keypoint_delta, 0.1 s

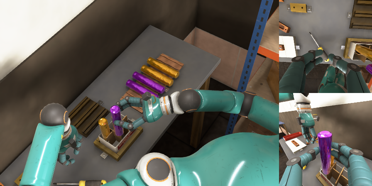R -131 969 605, -97 22 -7, -8 -2 100, 26, tips 0 -22 145, 12 21 146, -12 21 146. L -282 1032 504, 0 100 -1, 61 1 80, 13, tips 0 16 146, 12 -15 146, -12 -14 147. Base. Camera 1190, -5 81 58, 100 6 0

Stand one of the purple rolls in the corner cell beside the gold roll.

R490506496497498515500499486t500511497i500492498m500491498 L500500500503500504497500497t500501501i500500500m500500500 B500500500
